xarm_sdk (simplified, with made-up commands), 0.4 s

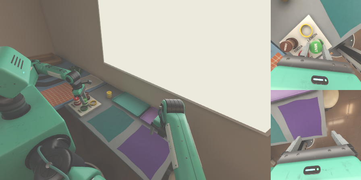R 443 -412 196, 0 0 -100, 0 -100 0, 110. L 397 234 96, 13 -13 -98, -74 -68 -1, 43. Base. Camera 78 -515 725, 64 51 -57, 65 -76 5
right.set_servo_cartesian([443.0, -411.5, 196.0, -179.9, 0.1, 0.0])
right.set_gripper_position(850)
left.set_servo_cartesian([397.5, 234.3, 95.7, -179.5, -10.4, -47.5])
left.set_gripper_position(333)
base.move(0.0, 0.0, 0.0)

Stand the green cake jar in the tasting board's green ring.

right.set_servo_cartesian([443.0, -411.6, 195.8, -179.9, 0.1, 0.0])
left.set_servo_cartesian([380.9, 229.7, 87.3, -179.7, -9.9, -50.2])
left.set_gripper_position(290)
